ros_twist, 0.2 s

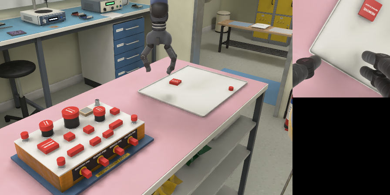R 813 -406 123, -2 0 -100, -88 -47 2, 71, tips 0 -48 176, 15 46 178, -15 46 178. Base. Camera 108 608 616, 54 -70 -46, -79 -61 0

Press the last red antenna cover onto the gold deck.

twist: {linear: {x: -0.017, y: -0.254, z: -0.077}, angular: {x: 0.02, y: -0.05, z: -0.73}}
gripper: {position: 0.072}
thumb: {thumb_x: 0.000, thumb_y: 0.000, thumb_z: 0.000}
index: {index_x: 0.000, index_y: 0.000, index_z: 0.000}
middle: {middle_x: 0.000, middle_y: 0.000, middle_z: 0.000}
cmd_vel: {linear: {x: 0.000, y: 0.000}, angular: {z: 0.00}}
